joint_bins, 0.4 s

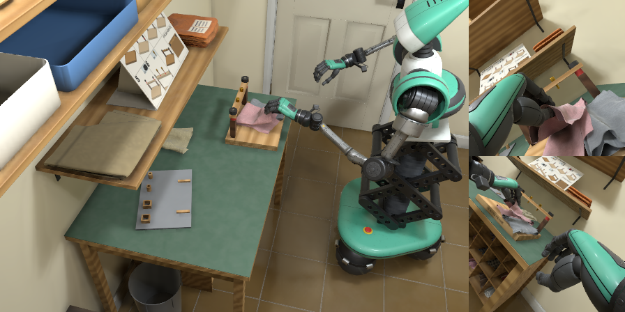R joints -52 73 32 134 4 -3 59, 440 -226 94, 49 31 -81, 69 44 58, 29, tips 15 25 124, 21 69 125, 4 69 125, -12 70 122, -27 71 109. L joints 24 24 -35 103 -55 -27 78, 635 84 107, 84 -14 -52, -51 10 -85, 0, tips 15 -39 125, 22 -52 126, 4 -51 126, -12 -47 121, -28 -49 109. Torso joints 196. Base. Camera 368 1669 1286, 19 -71 -67, -97 -26 0

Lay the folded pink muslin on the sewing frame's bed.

128 128 128 128 128 128 128 78 128 128 128 128 128 128 128 128 128 128 128 128 128 128 128 117 125 132 128 112 133 138 1 128 128 128 128 128 128 128 128 128 128 128 128 128 128 128 128 128 128 128
